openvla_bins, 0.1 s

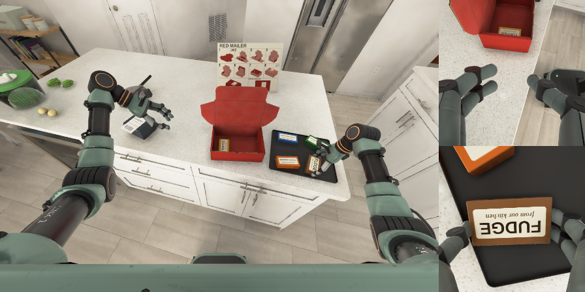R 447 87 748, -19 53 82, 45 -70 55, 90, tips 0 -56 145, 12 51 147, -12 51 147. L -212 -100 657, 71 40 58, 4 80 -60, 37, tips 0 28 145, 12 -26 147, -12 -26 146. Base. Head 0 52. Camera 668, 0 -61 -79

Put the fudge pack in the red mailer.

128 125 124 128 128 128 152 128 128 128 128 128 128 128 128 128 128 128 128 128 128 128 74 128 128 128 128 128 128 128 128 128 128 128 128 128 128
